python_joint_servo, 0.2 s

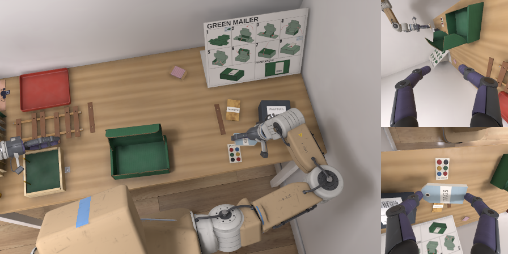R joints 55 84 -58 101 -72 6 25, 341 -468 146, 20 24 -95, 12 96 27, 85, tips 0 -53 146, 0 49 146. L joints 72 59 -83 86 -32 47 38, 447 203 251, 10 -94 -33, 19 35 -92, 57, tips 0 37 146, 0 -36 147. Torso joints 555. Base. Camera -32 -167 1438, 34 -8 -94, -22 -98 0
right.servo_j([0.966, 1.460, -1.018, 1.768, -1.255, 0.103, 0.439])
right.gripper.move(0.085)
right.move_thumb(0.000, -0.053, 0.146)
right.move_index(0.000, 0.049, 0.146)
left.servo_j([1.259, 1.023, -1.452, 1.496, -0.564, 0.829, 0.656])
left.gripper.move(0.057)
left.move_thumb(0.000, 0.037, 0.146)
left.move_index(0.000, -0.036, 0.147)
torso.move(0.555)
base.move(0.000, 0.000, 0.000)

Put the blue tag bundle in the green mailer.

right.servo_j([0.965, 1.461, -1.019, 1.761, -1.255, 0.106, 0.432])
right.gripper.move(0.070)
right.move_thumb(0.000, -0.043, 0.146)
right.move_index(0.000, 0.033, 0.145)
left.servo_j([1.258, 1.023, -1.450, 1.503, -0.563, 0.821, 0.660])
left.gripper.move(0.058)
left.move_index(0.000, -0.037, 0.147)
base.move(-0.001, 0.025, -0.035)
